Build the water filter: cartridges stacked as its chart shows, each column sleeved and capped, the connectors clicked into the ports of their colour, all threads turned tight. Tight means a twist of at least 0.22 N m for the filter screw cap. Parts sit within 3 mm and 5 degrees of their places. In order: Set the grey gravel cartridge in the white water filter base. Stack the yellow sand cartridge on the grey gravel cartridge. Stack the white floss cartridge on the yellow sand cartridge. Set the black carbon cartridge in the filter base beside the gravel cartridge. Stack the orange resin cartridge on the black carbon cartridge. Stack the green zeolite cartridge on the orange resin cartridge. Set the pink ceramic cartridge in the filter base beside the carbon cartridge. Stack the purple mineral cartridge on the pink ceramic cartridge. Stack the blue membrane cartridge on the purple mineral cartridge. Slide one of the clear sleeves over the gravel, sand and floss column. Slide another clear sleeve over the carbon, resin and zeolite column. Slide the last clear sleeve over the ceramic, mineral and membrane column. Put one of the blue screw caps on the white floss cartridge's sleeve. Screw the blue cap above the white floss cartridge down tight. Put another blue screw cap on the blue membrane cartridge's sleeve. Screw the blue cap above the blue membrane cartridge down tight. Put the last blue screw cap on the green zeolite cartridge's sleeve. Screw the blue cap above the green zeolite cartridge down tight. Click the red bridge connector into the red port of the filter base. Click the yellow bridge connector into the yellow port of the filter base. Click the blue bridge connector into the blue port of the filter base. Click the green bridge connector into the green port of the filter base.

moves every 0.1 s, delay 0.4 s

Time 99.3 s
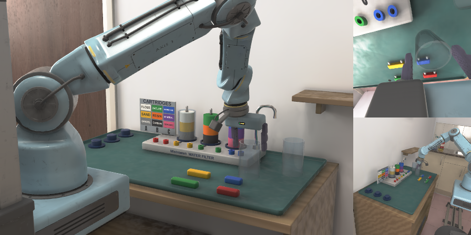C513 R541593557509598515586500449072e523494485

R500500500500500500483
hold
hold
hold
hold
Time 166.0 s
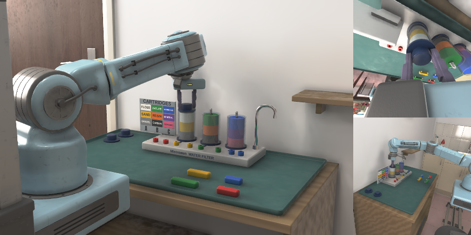C513 R502578624501600500600499503035e503525542

R504500504501546500500
R503500503501537500500
R502500501500526501500
R500500501500513501500
hold
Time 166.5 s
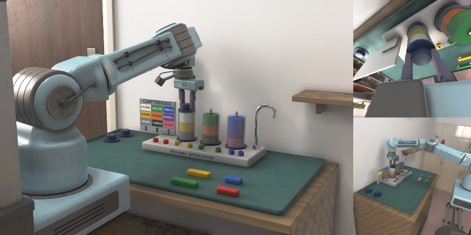C513 R504578627501600499564499424035e497521546

hold
R498500500501500500517
hold
R498499500500500501500
hold
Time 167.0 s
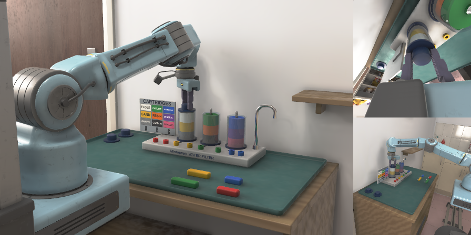C513 R506578627501600499537499407035e495520547

hold
hold
R500500501
R499499503
R497497504500497500500
